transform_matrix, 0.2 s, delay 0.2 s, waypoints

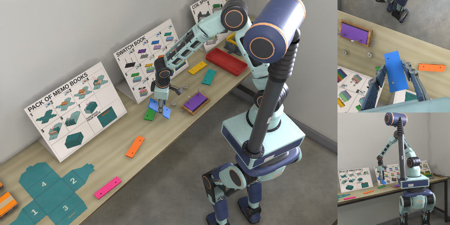R 355 332 137, 13 -3 -99, -81 57 -12, 53. Base. Camera -588 758 1292, 59 -29 -76, -45 -89 -1
matrix: -0.572 -0.809 0.134 0.355 -0.818 0.574 -0.025 0.332 -0.057 -0.124 -0.991 0.137; gripper: 0.053
base: 0.000 0.000 0.000

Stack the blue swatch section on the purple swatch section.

matrix: -0.135 -0.976 0.172 0.341 -0.962 0.087 -0.258 0.256 0.237 -0.201 -0.951 0.137; gripper: 0.042
